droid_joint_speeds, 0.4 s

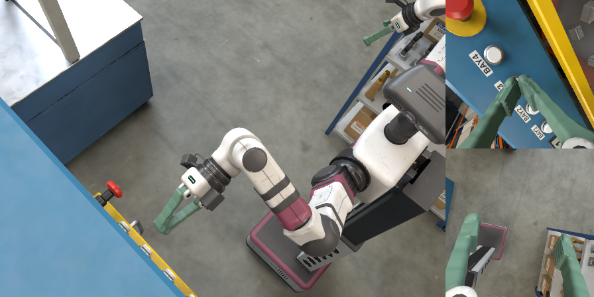R joints 50 108 121 -61 99 48, 291 -286 288, 43 4 -90, -4 -100 -7, 100. L joints 27 133 77 -120 97 -52, 272 629 472, 6 93 -37, -31 -33 -89, 0. Torso joints 930. Camera 108 712 1203, 24 -35 -91, -72 -69 7

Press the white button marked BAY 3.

[-0.02, 0.03, 0.00, 0.01, -0.03, -0.02, 0.00, -0.04, -0.09, -0.30, -0.11, -0.08, -0.19, 1.00, 0.000]
